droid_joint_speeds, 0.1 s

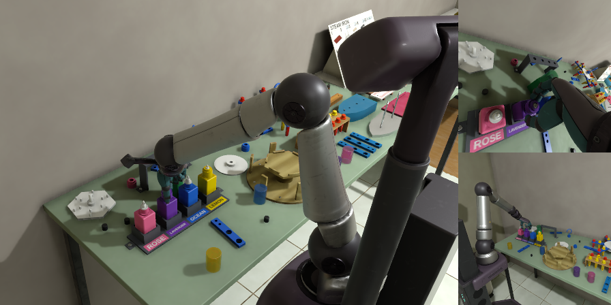R joints -26 20 -9 107 -44 42 89, 533 67 111, -1 0 -100, 76 -64 -1, 37, tips 15 20 125, 23 73 126, 6 73 125, -10 41 66, -21 40 59. Torso joints 606. Base. Camera -188 667 880, 54 -63 -56, -74 -67 5

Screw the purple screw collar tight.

[0.74, -0.16, 0.46, 0.22, 0.48, -0.88, -1.77, 0.61, 0.000, 0.000, 0.000, 0.000, 0.000, 0.000, 0.000, 0.000, 0.000, 0.000, 0.000, 0.000, 0.000, 0.000, 0.000, 0.000, 0.000, 0.000, 0.00]
